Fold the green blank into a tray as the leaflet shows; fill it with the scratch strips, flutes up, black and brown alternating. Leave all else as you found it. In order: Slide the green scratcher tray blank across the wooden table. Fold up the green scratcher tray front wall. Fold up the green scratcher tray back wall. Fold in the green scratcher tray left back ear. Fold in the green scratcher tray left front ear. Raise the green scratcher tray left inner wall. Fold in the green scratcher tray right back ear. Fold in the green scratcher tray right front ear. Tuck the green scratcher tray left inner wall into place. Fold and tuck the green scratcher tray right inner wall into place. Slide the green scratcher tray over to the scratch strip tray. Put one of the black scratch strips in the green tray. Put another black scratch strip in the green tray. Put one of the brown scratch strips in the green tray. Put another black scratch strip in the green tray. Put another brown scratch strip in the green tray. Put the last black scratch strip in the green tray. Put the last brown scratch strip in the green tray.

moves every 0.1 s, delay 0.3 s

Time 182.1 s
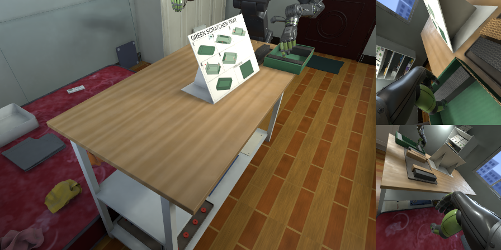C539 R478612717505598483528483406036t515521624i521572625m504572625r488573622l473574609e500604803 L631631571526595482557501582027t515482624i515424625m507456573r490459563l478460558e686594652

L485500519500519500500
L485499520500519500500r500501501
L485499519500519500500
L485499519500519500500
L485499519501519500500
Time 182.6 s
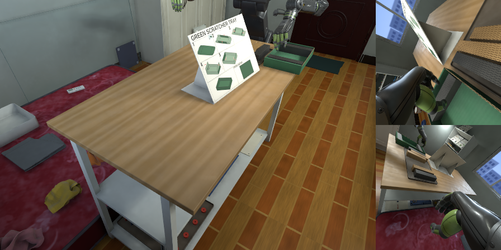C539 R478612718505598483528483406036t515521624i521572625m504572625r488573622l473574609e500604803 L624627581519595475580500560027t515482624i515424625m506456574r490459566l479460559e692591654

L485499519501519501500
L485499519500519501500
L486499519500519500500
L485499519500519500500
L485499518500519500500
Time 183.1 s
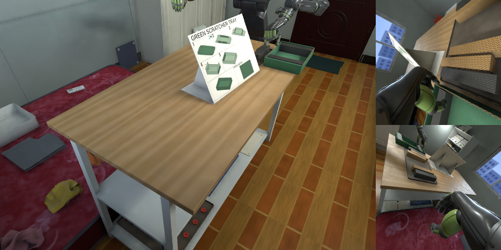C539 R478612718505598483528483406036t515521624i521572625m504572625r488573622l473574609e500604803 L615627591509595470596500528027t515482624i515424625m506456574r490460566l479460560e693591655

L485499518500518500500
L485499519500519501500
L486499519500519501500
L486499518500519500500
L485499519500519500500
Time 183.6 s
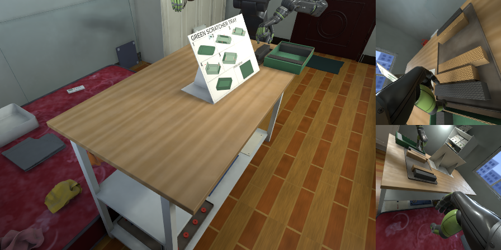C539 R478612718505598483528483406036t515521624i521572625m504572625r488573622l473574609e500604803 L605627601498595469600499492027t515482624i515424625m506456574r490460566l479460560e690592654

L482501522500518500500e487502495
L480504524500518500500e485503495
L481505523500515500500
L484505519501510500500
L491502511501505500500
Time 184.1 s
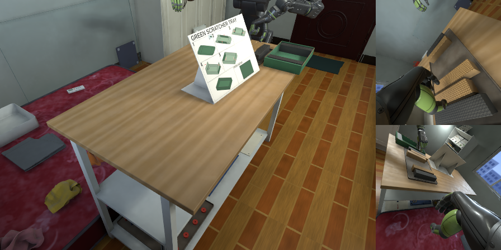C539 R478612718505598483528483406036t515521624i521572625m504572625r488573622l473574609e500604803 L595628612487595472591500458027t515482624i515424625m506456574r490460566l479460560e685594652

L498500504
hold
hold
L498508503
L495515505
L496515504
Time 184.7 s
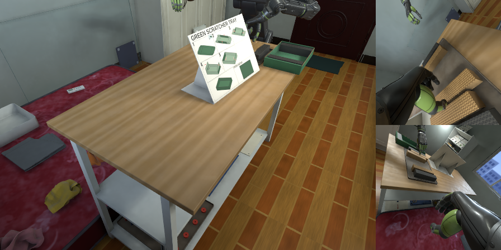C539 R478612718505598483528483406036t515521624i521572625m504572625r488573622l473574609e500604803 L589630618484595474584500446027t515482624i515424625m506456574r490460566l479460560e679596650

L499510501
L499505502
L497502503
L496500504t501500500
L496500505t501500501
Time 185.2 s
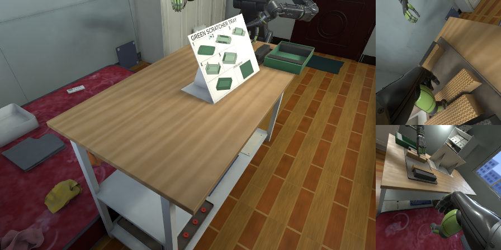C539 R478612718505598483528483406036t515521624i521572625m504572625r488573622l473574609e500604803 L588636620484595474584500446027t515482624i515424625m506456574r490460566l479460560e678598651

L495501505
L495501504t502498501
hold
L500500501t503494500
L502496500t503492499
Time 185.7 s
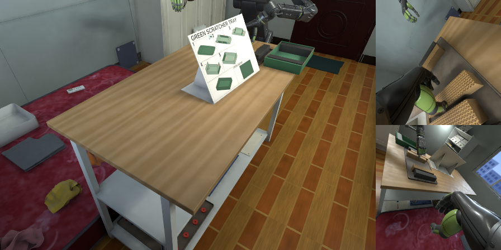C539 R478612718505598483528483406036t515521624i521572625m504572625r488573622l473574609e500604803 L585636621484595474584500446031t514486625i515424625m506456574r490460566l479460560e677599651

L503491500t503492499
L504488499t501495499
L504488498t499500500
L503492499t499502500
L501496500t499503500
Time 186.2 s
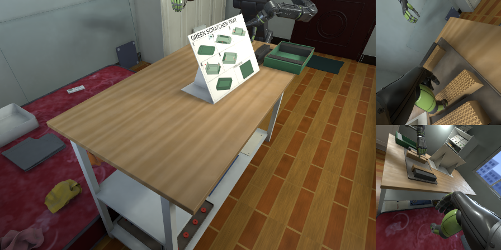C539 R478612718505598483528483406036t515521624i521572625m504572625r488573622l473574609e500604803 L585635622484595474584500446026t516481624i515424625m506456574r490460566l479460560e677599651

hold
hold
L503505500500501500500t500504500i500497500
L504510499
L504512499
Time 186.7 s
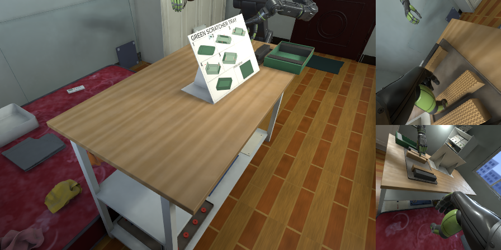C539 R478612718505598483528483406036t515521624i521572625m504572625r488573622l473574609e500604803 L585632621484595474584500446027t516482624i515424625m506456574r490460566l479460560e677597650

L502511500
L499511502
L498509503
L499505502
Lt500499500
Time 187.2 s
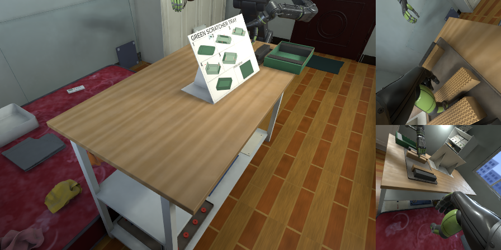C539 R478612718505598483528483406036t515521624i521572625m504572625r488573622l473574609e500604803 L587637621484595474584500446032t515486624i515421625m506456574r490460566l479460560e677599651

hold
hold
L501500500t500488500i500511500
Lt500496500i500504500
Lt500492499i501507499m500500497r500500498l500500498
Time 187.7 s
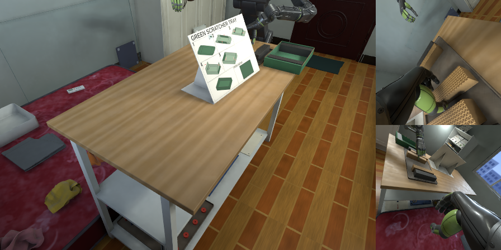C539 R478612718505598483528483406036t515521624i521572625m504572625r488573622l473574609e500604803 L586639621484595474584500446032t515486624i515421625m506456574r490460566l479460560e677600652

L501500501t501486497i502513497r500500497
Lm500500497l501500497
Li501513498m500500497r500500497
L501496500t501487498m500500497r500500497l501500498
L501489500m500500497l500500498
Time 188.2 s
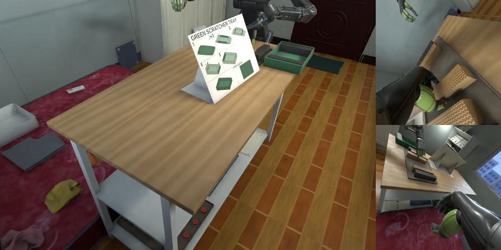C539 R478612718505598483528483406036t515521624i521572625m504572625r488573622l473574609e500604803 L586640621484595474584500446020t515478624i516429625m507456572r490460564l479460558e677601652

L501472500i501512497m500500497r500500497l500500498
L503458500499499500500m500500497l500500498
L508461496500493500500
L513474492500488500500m500500497r500499497l500499498
L517487488500484500500e518489501
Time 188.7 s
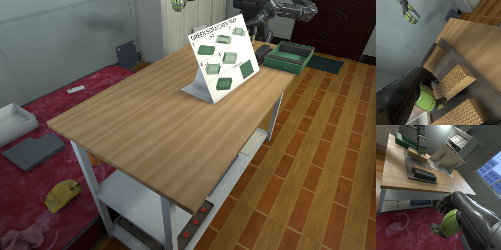C539 R478612718505598483528483406036t515521624i521572625m504572625r488573622l473574609e500604803 L586632621484595474584500446020t516477624i515429625m507456567r490460560l479460555e677599651

L518496487500482501500e519493504
L518499487500482501500m500499498r500499499l500499499
L517499488500482500500
L517499487500482500500
L518499487500482500500r499499499l500499499
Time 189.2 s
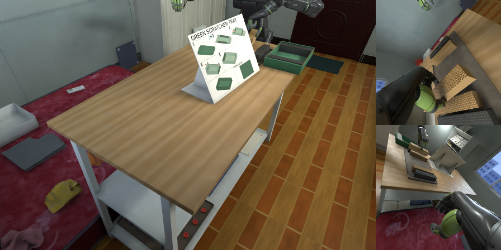C539 R478612718505598483528483406036t515521624i521572625m504572625r488573622l473574609e500604803 L593622615491595470595500470020t516478624i515429625m507456564r490459557l478459552e684592651

L518499487500482500500
L518499487500482500500
L518499487500482500500
L517499487500483500500
L517499487500483500500
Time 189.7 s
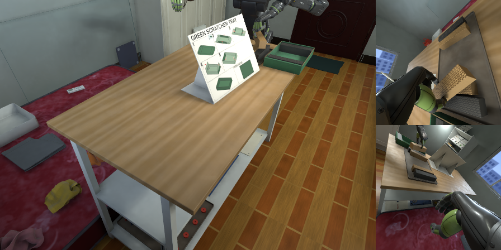C539 R478612718505598483528483406036t515521624i521572625m504572625r488573622l473574609e500604803 L603622608501595469600500504020t516478624i515429625m507455562r490458556l478458551e691591654

L518499487500482500500
L518499488500482500500
L518499487500482500500
L518499486500482500500
L518499487500482500500
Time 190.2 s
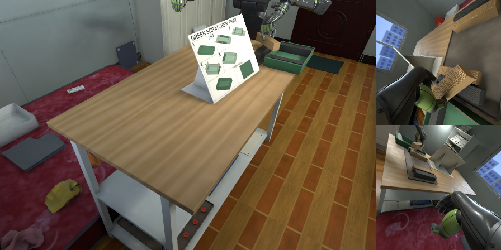C539 R478612718505598483528483406036t515521624i521572625m504572625r488573622l473574609e500604803 L613622601511595472593500536020t516478624i515429625m507455562r489458556l478458551e696590656

L517499487500482500500
L517499487500482499500
L517499487500482499500
L518499486500483500500
L523502483500484500500
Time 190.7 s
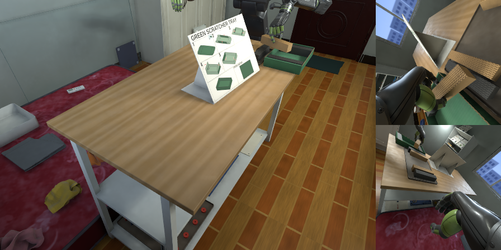C539 R478612718505598483528483406036t515521624i521572625m504572625r488573622l473574609e500604803 L623622594520595477575500566020t516478624i515429625m507455562r489458556l478458551e697589656

L528504481499487500500
L528505482499492500500
L522505486
L512503493
hold
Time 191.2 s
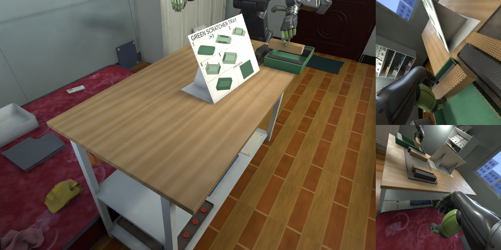C539 R478612718505598483528483406036t515521624i521572625m504572625r488573622l473574609e500604803 L635624585526595483554500584020t516478624i515429625m507455562r489458556l478458551e697589656

hold
L500499501
hold
hold
L500501502
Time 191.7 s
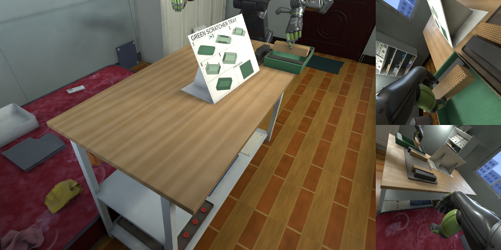C539 R478612718505598483528483406036t515521624i521572625m504572625r488573622l473574609e500604803 L640625582526595483553500585020t516478624i515429625m507455562r489458556l478458551e699589658

L499503504499499501500
L499507503
L500511501t500487497r500499500
L501516500
L501518500e501502502
L501519500
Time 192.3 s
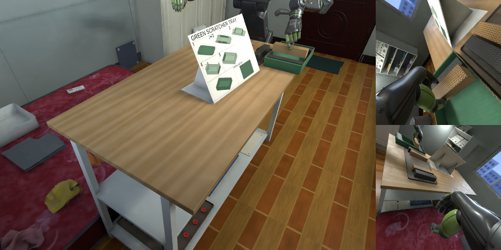C539 R478612718505598483528483406036t515521624i521572625m504572625r488573622l473574609e500604803 L639628583525595483552502585020t516478624i515429625m507455562r489458556l478458551e699589658

L501518500
L500515501
L500510501
hold
hold
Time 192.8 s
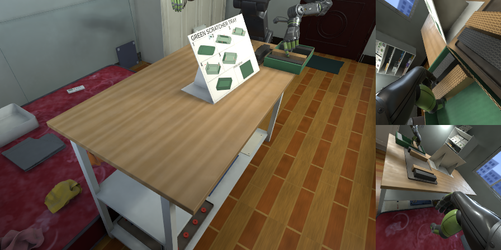C539 R478612718505598483528483406036t515521624i521572625m504572625r488573622l473574609e500604803 L640638583525595483553501585020t515477624i515429625m507455562r490457556l478458551e699592659

L501500500
hold
Lt500491498i501509498
L501499500t500497500i500503500
Lt500501500i500499500
Lt500503500i500497500
L500498500t500503500i500497500
L500491501
L500482502500501500500t500502500m500501502r500501501l500501501
L498471510500504499500i500499500m500501506r500500503l501502504
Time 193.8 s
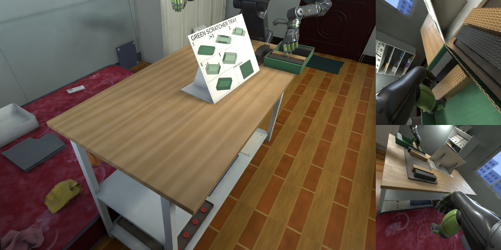C539 R478612718505598483528483406036t515521624i521572625m504572625r488573622l473574609e500604803 L640640583525595483553501585023t515479624i515427625m507455562r490457556l478458551e699593660

L494466519501507499500m500501509r500501504l500501503
L481477523501512499500i500499500m500501507r500502507l501502505
L467490524501516500500m500500506r500501504l500500503
L459498525500518500500r500499503l500500503
L459499524500518500500r500500502l500500502
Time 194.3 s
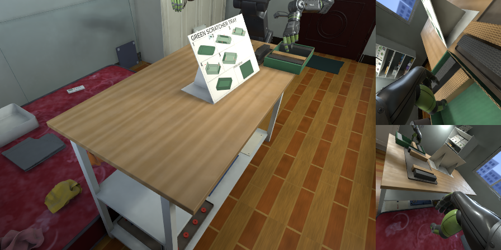C539 R478612718505598483528483406036t515521624i521572625m504572625r488573622l473574609e500604803 L638629587525595482557501582026t514482624i515424625m507456568r490458559l478459554e701589659

L460500524500518500500r500500502
L460499525500518500500
L460499525500518500500r500501501l501500501
L460499524500518501500r500501501
L460500524500517501500
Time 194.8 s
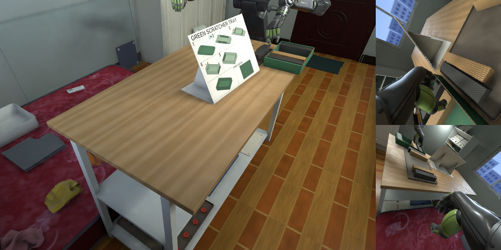C539 R478612718505598483528483406036t515521624i521572625m504572625r488573622l473574609e500604803 L617627599519595475581500559027t514482624i515424625m507456574r490459564l478460558e695592657

L460500524500518500500r500500501l500501501
L460499524500518500500
L460499524501518501500
L461499524501518501500
L461499524500518500500
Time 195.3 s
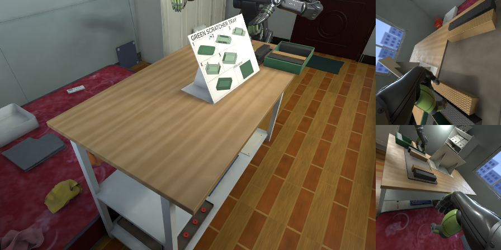C539 R478612718505598483528483406036t515521624i521572625m504572625r488573622l473574609e500604803 L594627612510595470596499529027t514482624i515424625m507456574r490460566l479460559e683596652

L460499524500518500500
L460499524500518501500
L461499524500518501500
L461499524500518501500
L461498524500518501500
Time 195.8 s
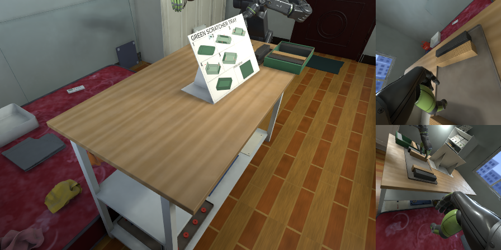C539 R478612718505598483528483406036t515521624i521572625m504572625r488573622l473574609e500604803 L571627624499595469600499495027t514482624i515424625m507456574r490460566l478461560e666599649

L461499524500518500500
L459501525500517500500
L460503524500515501500
L468504520500511501500
L478504515500506501500
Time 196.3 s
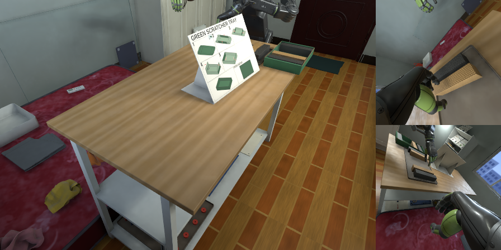C539 R478612718505598483528483406036t515521624i521572625m504572625r488573622l473574609e500604803 L548627637489595472592499462027t514482624i515424625m507456574r490460566l478461560e646598648

L490502507
L498500502
hold
hold
L498509504500501500500t500504500i500497500
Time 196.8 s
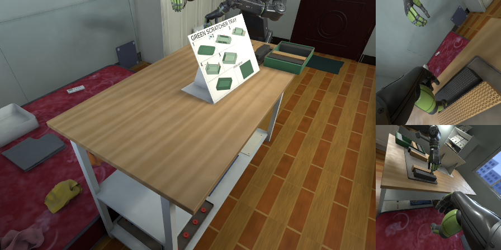C539 R478612718505598483528483406036t515521624i521572625m504572625r488573622l473574609e500604803 L532630645484595474585500447027t514482624i515424625m507456574r490460566l478461560e631598651

L495518507
L497517505500501500500
L500512502e500503501
L501508501
L500505501t501500500
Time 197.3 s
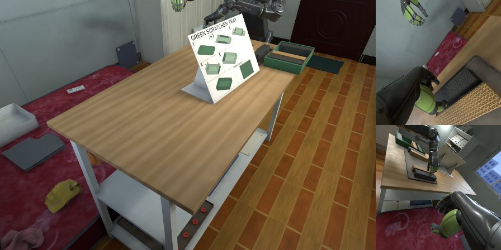C539 R478612718505598483528483406036t515521624i521572625m504572625r488573622l473574609e500604803 L530634647484595474584500446030t514484624i515422625m507456574r490460566l478461560e630599653

L499505502
L498504502
hold
L501500501
hold
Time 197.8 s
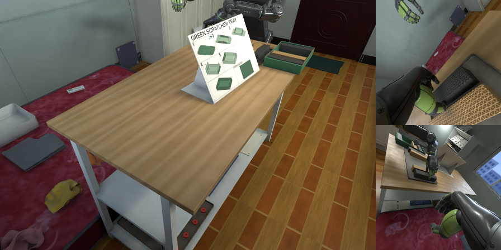C539 R478612718505598483528483406036t515521624i521572625m504572625r488573622l473574609e500604803 L530639648484595474584500445032t515486624i515421625m507456574r490460566l478461560e629601653

hold
Lt500494500i500506500
L501500500t500498500i500502500
Lt500493500i500506500m500500499r500500499l501500499
L501500501t500488498i501511498m500500497r500500497l501500497
